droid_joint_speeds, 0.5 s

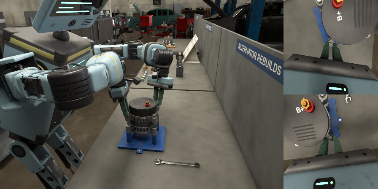R joints 124 37 -95 129 85 -86 91, 401 -124 1000, 21 0 -98, 1 -100 1, 18. L joints 115 11 -86 76 100 -87 -55, 526 -12 999, -10 -18 -98, -87 49 0, 12. Torso joints 436. Base. Camera 569 -885 1397, -12 92 -38, 99 12 -2

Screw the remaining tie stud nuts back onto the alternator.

[0.00, 0.00, 0.00, 0.00, 0.00, 0.00, 0.00, 0.83, -0.01, -0.19, 0.02, -0.32, 0.04, -0.27, -1.32, 1.00, 0.000, 0.000, 0.000, 0.000]
